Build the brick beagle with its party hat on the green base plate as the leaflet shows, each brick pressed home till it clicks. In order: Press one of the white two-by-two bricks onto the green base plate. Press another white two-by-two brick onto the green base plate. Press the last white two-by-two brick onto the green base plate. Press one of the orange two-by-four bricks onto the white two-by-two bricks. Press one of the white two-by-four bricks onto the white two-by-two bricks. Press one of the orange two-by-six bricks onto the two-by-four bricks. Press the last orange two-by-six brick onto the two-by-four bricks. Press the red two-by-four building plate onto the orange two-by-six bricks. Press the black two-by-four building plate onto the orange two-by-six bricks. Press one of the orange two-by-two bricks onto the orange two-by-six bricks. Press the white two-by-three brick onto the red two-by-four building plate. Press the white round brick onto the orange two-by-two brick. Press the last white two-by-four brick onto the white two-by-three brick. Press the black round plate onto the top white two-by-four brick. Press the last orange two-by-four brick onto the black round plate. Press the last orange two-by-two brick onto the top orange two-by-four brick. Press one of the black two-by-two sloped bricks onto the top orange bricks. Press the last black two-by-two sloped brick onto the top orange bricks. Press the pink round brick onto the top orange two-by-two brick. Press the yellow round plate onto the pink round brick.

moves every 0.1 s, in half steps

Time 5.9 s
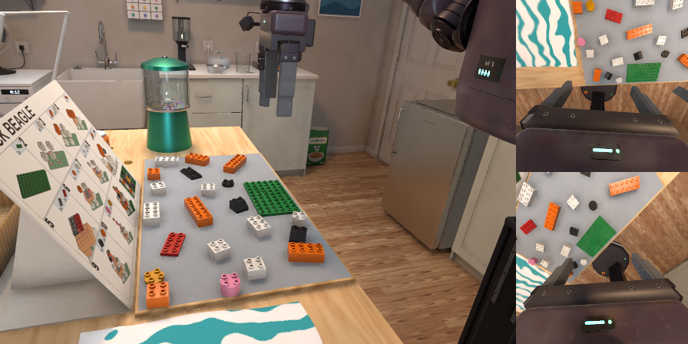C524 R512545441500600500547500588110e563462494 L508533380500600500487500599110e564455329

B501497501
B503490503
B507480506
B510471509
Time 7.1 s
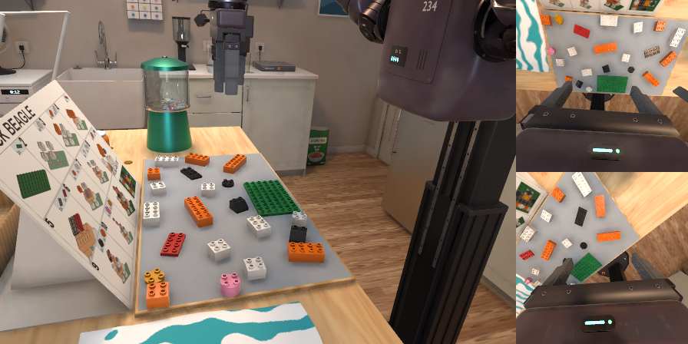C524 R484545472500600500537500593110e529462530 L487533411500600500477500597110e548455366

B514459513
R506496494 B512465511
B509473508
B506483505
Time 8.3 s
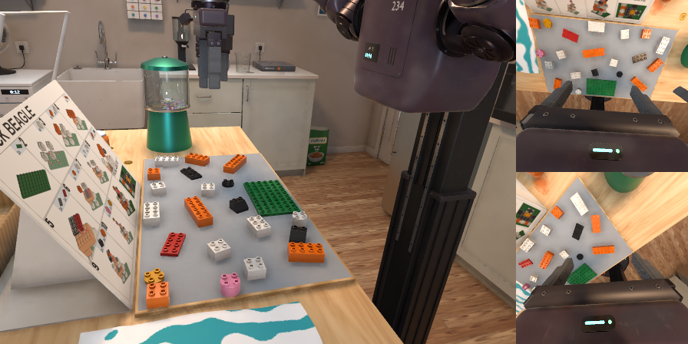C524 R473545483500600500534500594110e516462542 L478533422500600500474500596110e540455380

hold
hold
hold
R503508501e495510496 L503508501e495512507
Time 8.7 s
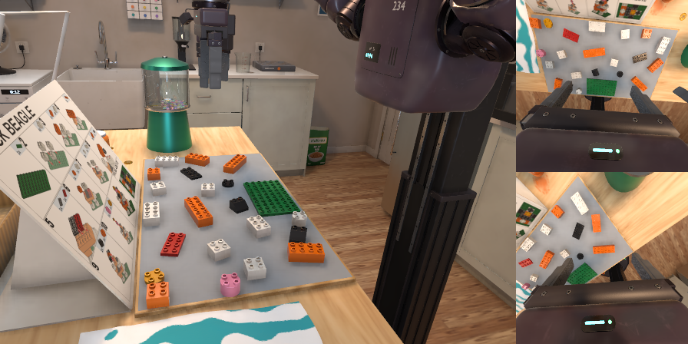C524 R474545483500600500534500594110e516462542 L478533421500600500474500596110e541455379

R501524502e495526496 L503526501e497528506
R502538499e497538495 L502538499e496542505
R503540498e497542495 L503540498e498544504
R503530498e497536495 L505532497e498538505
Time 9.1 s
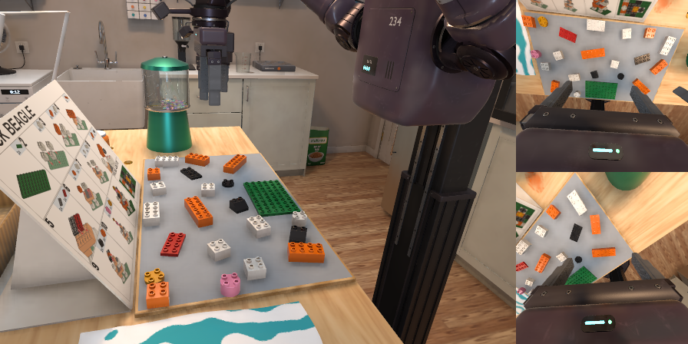C524 R473553483500600500534500594110e516469543 L478541422500600500474500596110e540462379

R503514498 L505516497
hold
hold
hold
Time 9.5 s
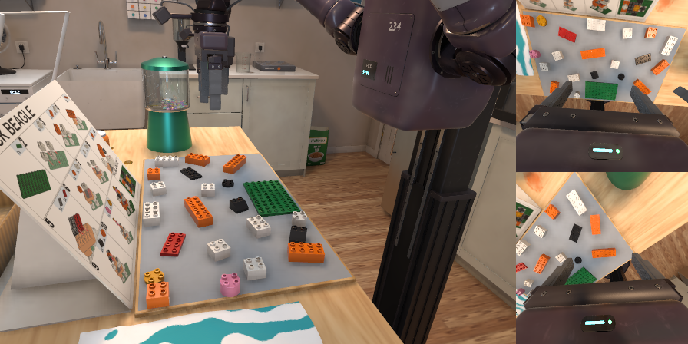C524 R473554483500600500534500594110e516471543 L478542422500600500474500596110e540465379

hold
R517488493e505488493 L510512497500514500460e503500501
R533478486e514474492 L518530495500532500460e504500491
R560478475e515480498 L530562492500554500460e498512476
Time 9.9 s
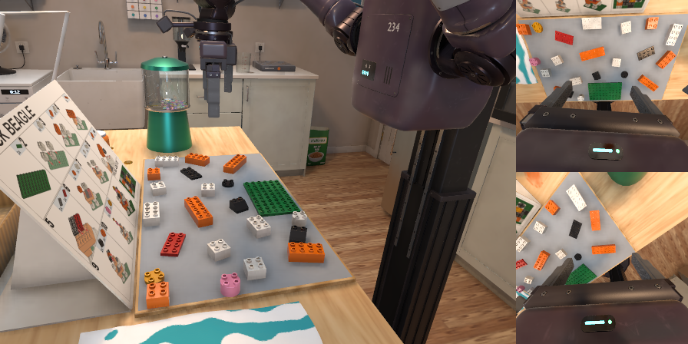C524 R476552482500600500534500594110e518469542 L479546421500600500485500599110e541464378

R581488468e508490502 L541594491501572502500e491526468
R575504471e503498501 L543614491501582502500e489534472
R558512476 L541620491502582499460e483536482
R535516485 L537616493502576499464e482536492
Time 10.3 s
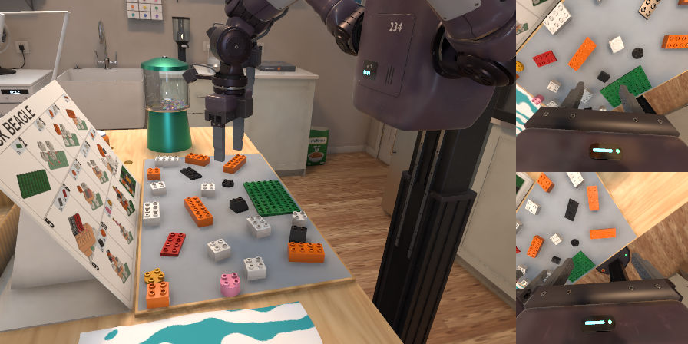C524 R493552475500600500534500594110e520467543 L489573419500600500549500587059e539471372

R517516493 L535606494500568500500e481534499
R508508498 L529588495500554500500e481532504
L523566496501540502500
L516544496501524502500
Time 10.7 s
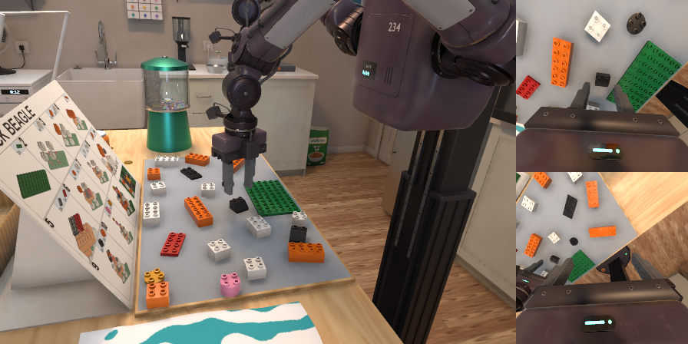C524 R493554475500600500534500594110e519468543 L494591419500600500578500562044e536477372

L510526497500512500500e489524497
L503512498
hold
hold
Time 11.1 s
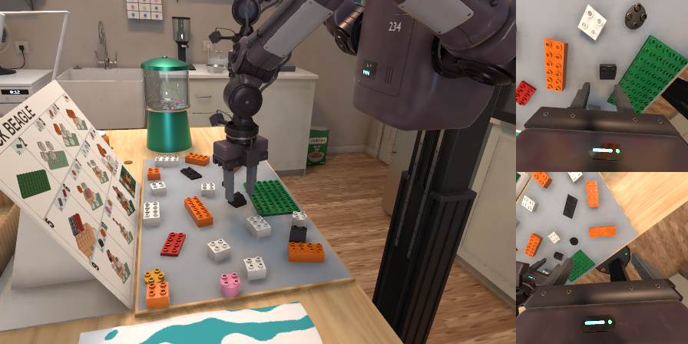C524 R493554475500600500534500594110e519468543 L494594419500600500580500560044e534480372

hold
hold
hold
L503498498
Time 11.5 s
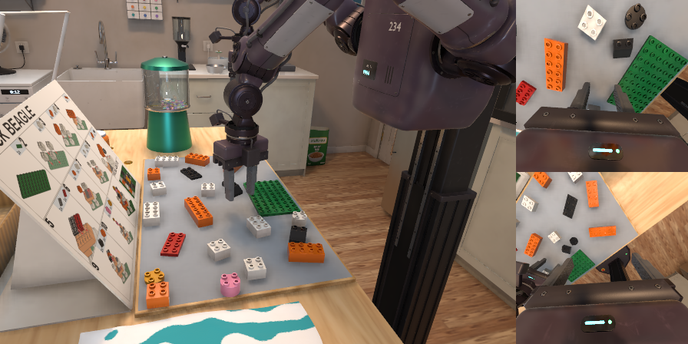C524 R494554475500600500534500594110e519468543 L494594419500600500580500560044e534480372

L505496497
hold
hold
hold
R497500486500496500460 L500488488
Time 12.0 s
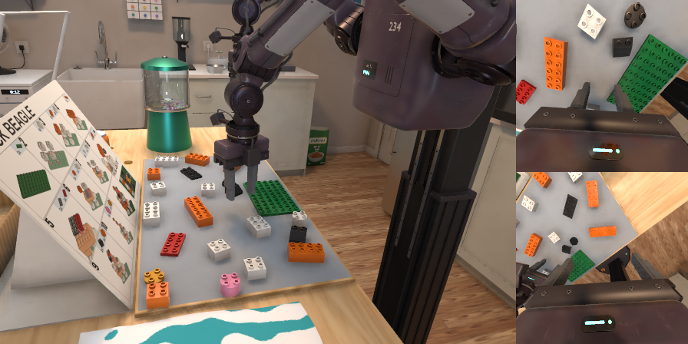C524 R494554475500600500534500594110e519468543 L495593418500600500580500560044e535480371

R488504467500490500460 L498478471501502502500
R479526443500482500460 L490476439501504502500e520502454
R470550423501474502500 L484480408500504500500e526518432
R462568413501472502500 L482488391500504500500e529528426
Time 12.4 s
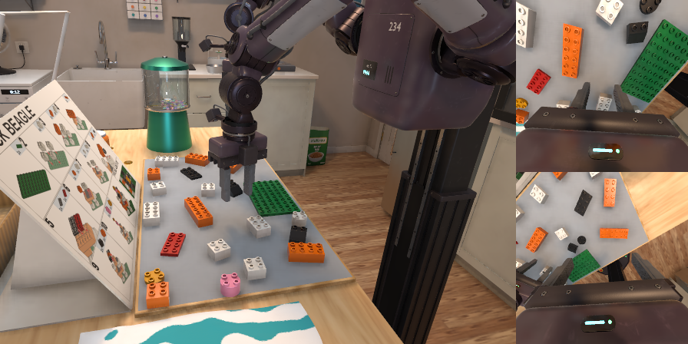C524 R489560464500600500521500598110e512468531 L492588406500600500581500558044e539480361

R462574416500472500500 L482498388500504500500e529532433
R464578421498472501500 L485504400500504500500e525536447
R467578426497474502500 L488508417e519530461
R471572436498478501460 L491512436498502501500e509528476
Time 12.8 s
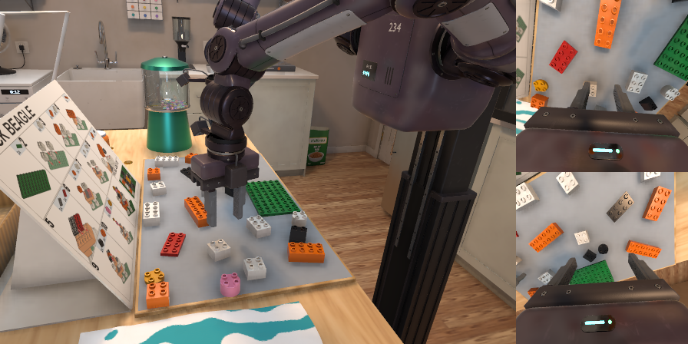C524 R480578446501600501500499600090e503475510 L488589384500600501583500556044e546486348

R476566445499480503460 L494516453e505526484
R481558458499484503468 L496516472500502500500e500524491
R486546471498490501500 L498514488
R491530484498494501500 L502508499
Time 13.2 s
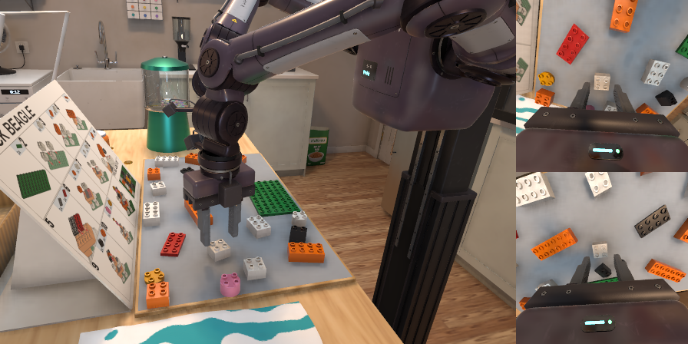C524 R476591435501600501488499599044e500483496 L487593376500600501584500555044e547491345

R496520498
hold
hold
R503498501
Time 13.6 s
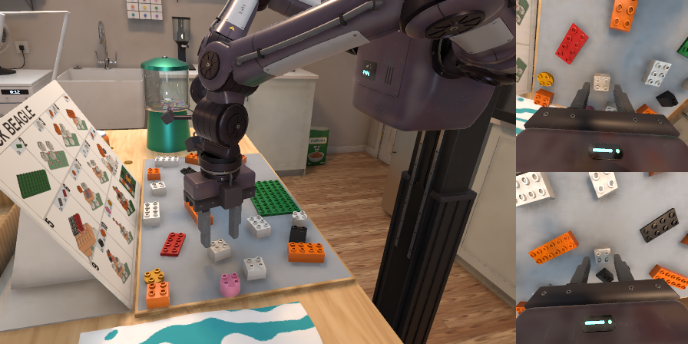C524 R475593435500600501487499599044e499485495 L487594376500600500584500555044e547491345

hold
hold
hold
R500498504 L502498503
R499498507 L501498506
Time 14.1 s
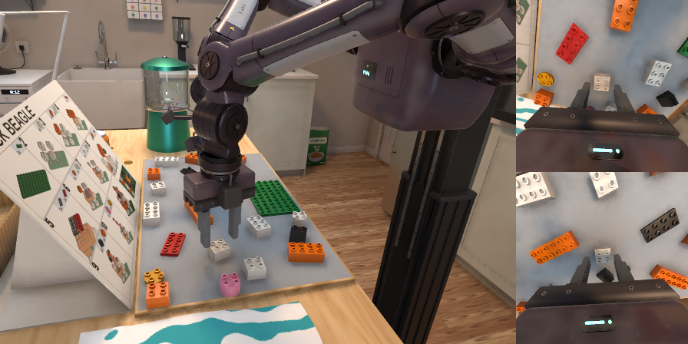C524 R475594435500600500487500599044e499485495 L487594376500600500584500555044e547491345

hold
hold
hold
R502518503e493524499
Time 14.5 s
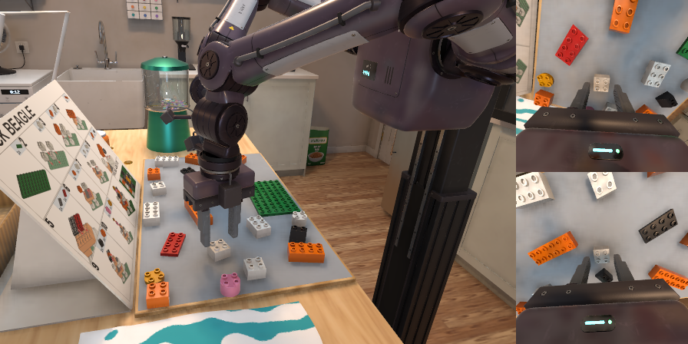C524 R475593435500600500487500599044e499485495 L487594377500600500584500555044e547491345

R501534506498502501500e488542502
R501532506e491532500
R499520503e495520496
R501508502
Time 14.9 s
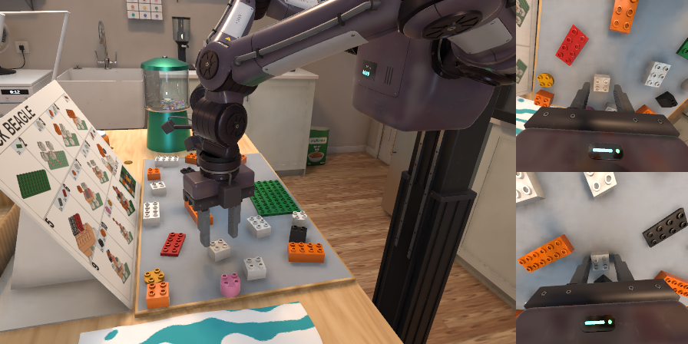C524 R475599436500600500488500599044e497490496 L487594377500600500584500555044e547491345

hold
hold
R503498501500500500460
R501498502500500500460
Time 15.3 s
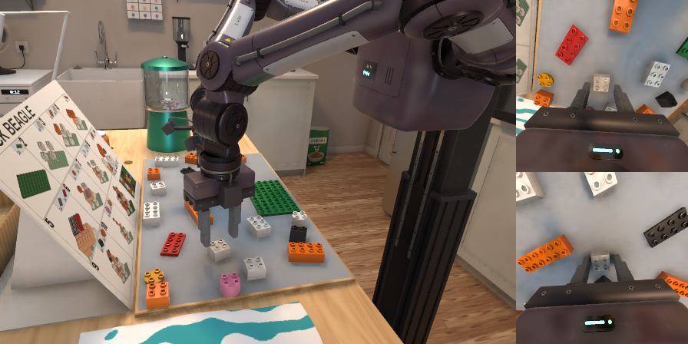C524 R475600436500600500488500599044e497491496 L487594377500600500584500555044e547491345

R501498502500500500460
hold
hold
R504500502500500500464
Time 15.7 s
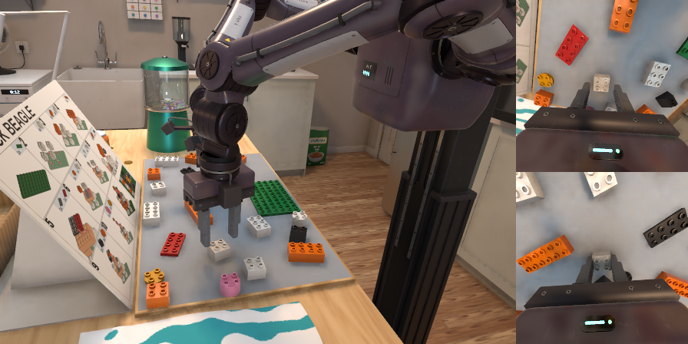C524 R475600436500600500488500599030e497491496 L487594377500600500584500555044e547491345

hold
hold
R501496502
R504480502
R511462503
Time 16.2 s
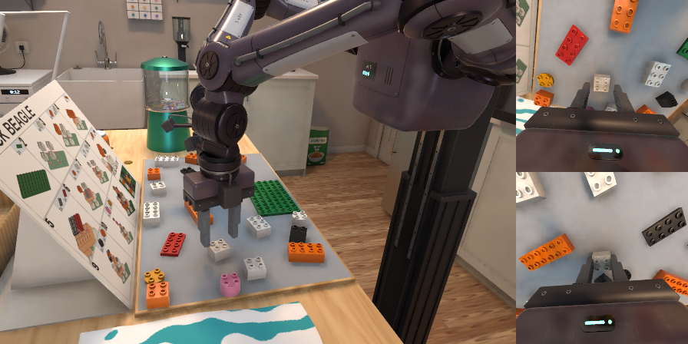C524 R475597436500600500488500599030e497490497 L487594377500600501584500555044e547491345

R544456512500494500500
R577460523500488500500
R593478526500486500500
R590500525500486500500e503490517
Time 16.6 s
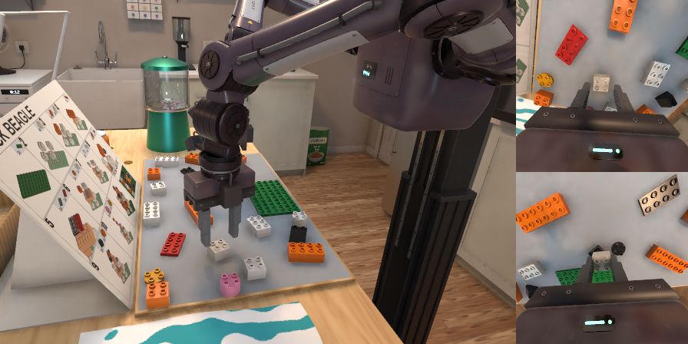C524 R489591439500600500481500598030e499484504 L487593377500600500584500555044e547491345

R573516519500488500500
R554522513501492497500
R533522509501496497500
R516516505500498500500
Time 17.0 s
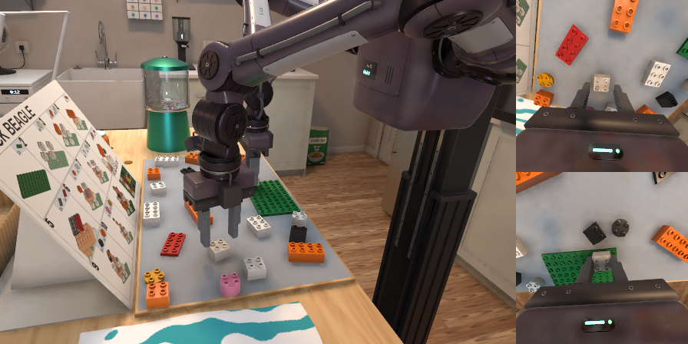C524 R501596443500600500474500597030e498485505 L487594377500600501584500555044e547491345

R508508502
hold
hold
hold
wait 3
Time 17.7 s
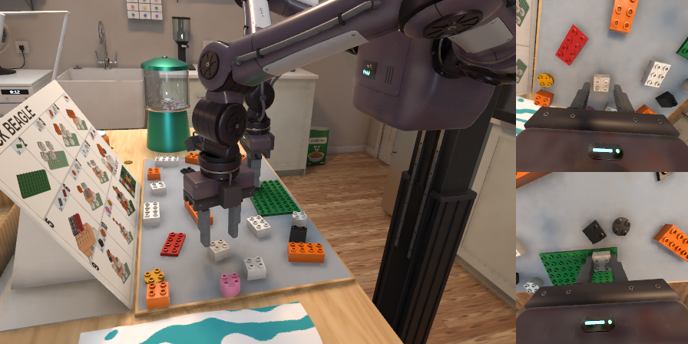C524 R501596443500600500474500597030e498485505 L487594377500600500584500555044e547491345

R501502502
R501506502
R501506502
R501504502
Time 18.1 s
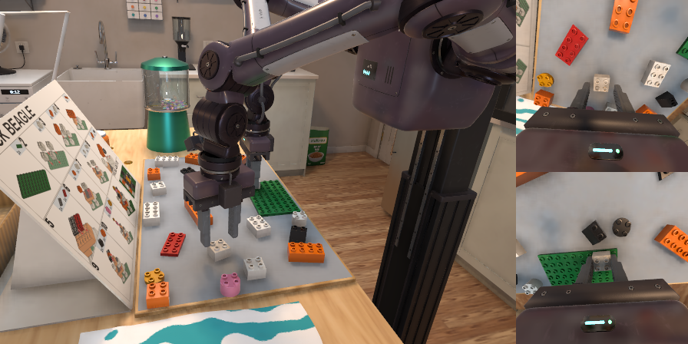C524 R501598443500600500474500597030e498486504 L487594377500600500584500555044e547491345

R503504501
R503504501
R501508502
R501514502
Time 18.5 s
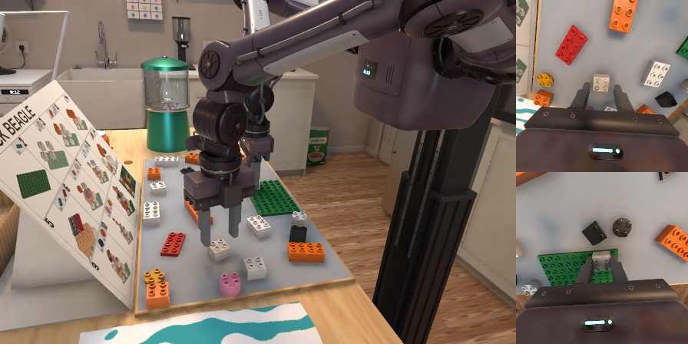C524 R501598442500600500474500597030e498487504 L487593377500600500584500555044e547491345

hold
hold
R501504502 L500518500
R501500502 L500534500500498500500
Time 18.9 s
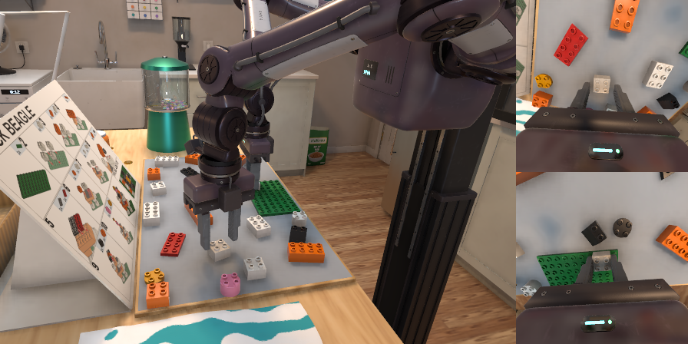C524 R501599442500600500474500597030e498487504 L487596377500600500583500555044e546492346

L501530502
R501498502500500500514 L501516502498500501460
L503506501498500501460
L503500501500500500460
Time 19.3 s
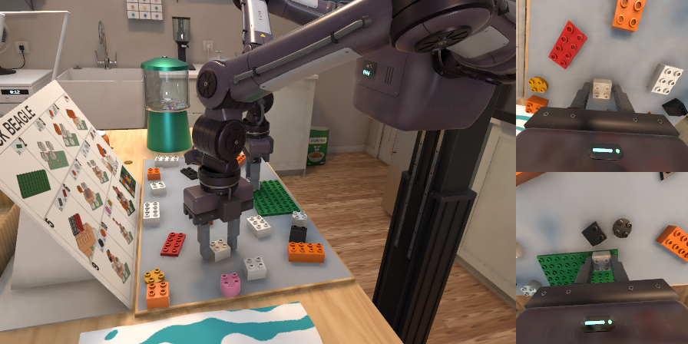C524 R501599442500600500474500597040e498487504 L487600377500600500583500556044e545494346

hold
L503498501500500500460
L503500501500500500469
R501496502 L502496503
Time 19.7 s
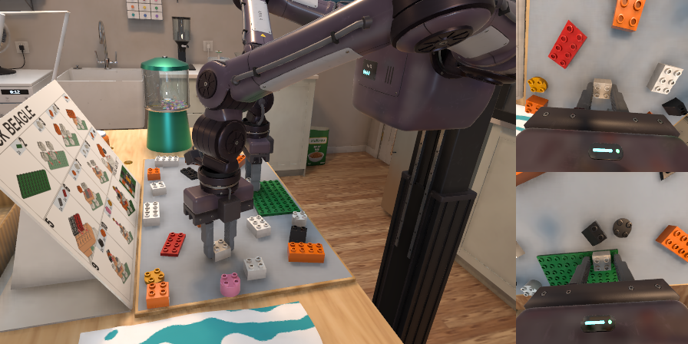C524 R501598442500600500474500597044e498487504 L487600377500600500583500556030e545494346

R499480503500502500500 L505484509
R489462501500508500500 L509470520500504500500
R453452499500534500500 L521460550500510500500
R414452498500562500500e505490509 L532458581500514500500e490474522
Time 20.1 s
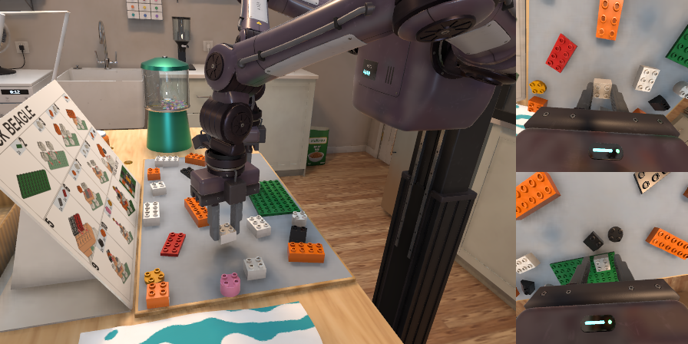C524 R496592442500600500486500599044e499484506 L489595382500600500585500553030e546492346

R390462500500576500500e501500497 L537470598498518501500
R383474500500580500500e495514487 L541482608500520500500
R381482496500582500500e491524473 L542494610499520498500
R385488496500580500500e492528461 L541502605500520500500
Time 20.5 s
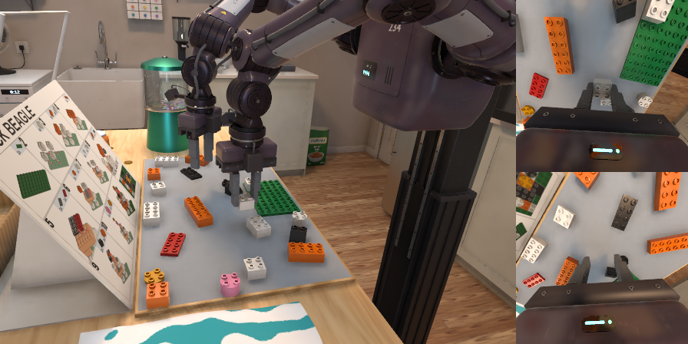C524 R467585441501600500552500586044e498486504 L498590408500600499593501538030e541488354

R394494496501574502500e494530448 L538508596502518499500
R406498496501568502500 L536512583502514499500
R422506496501556502500 L528516565500512500500
R442514499499542503500 L520518548500510500500
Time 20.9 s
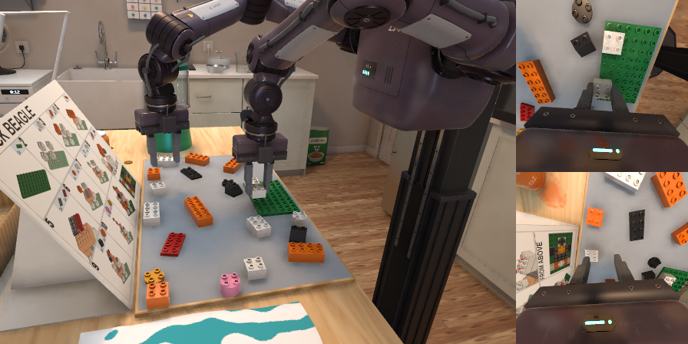C524 R447586440501600500585499552044e497493493 L504594425500600499596500528030e534490365

R465516499499526503500 L514518529
R484514500501512502500 L507514512
R497506499 L504508502
hold
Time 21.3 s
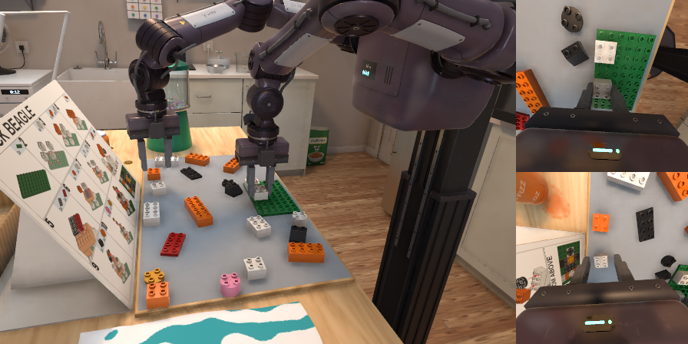C524 R443588440500600500590500545044e497497489 L505596427500600500596500527030e532492368

R504498500498500501500
hold
hold
R504500502
hold
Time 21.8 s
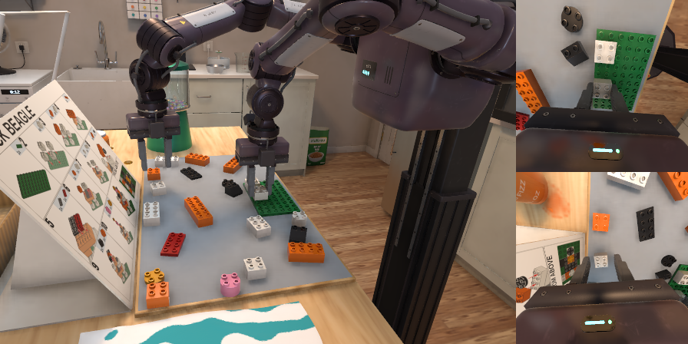C524 R443588440500600500590500544044e497497489 L505596427500600500596500527030e532492367

L503498498
R505500502
hold
L502500499
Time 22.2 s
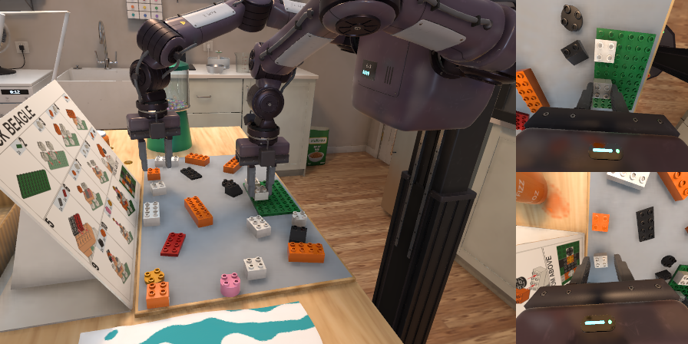C524 R444589440500600500590500544044e497497489 L506596427500600500596500527030e532492367

hold
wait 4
L501502502
L500504500
L502504499
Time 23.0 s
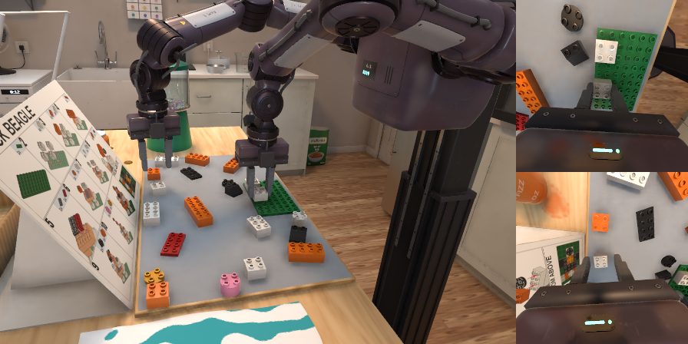C524 R444589440500600500590500544044e497497489 L505597427500600500596500527030e532493367

L503504501
L503504501
L503504501
L503508501
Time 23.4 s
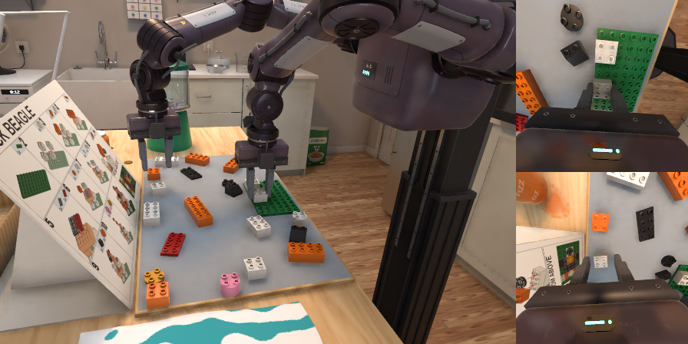C524 R444589440500600500590500544044e497497489 L505598427500600500596500527030e532493368

L503514501
hold
hold
L502504499
R503498501 L502500499500500500514
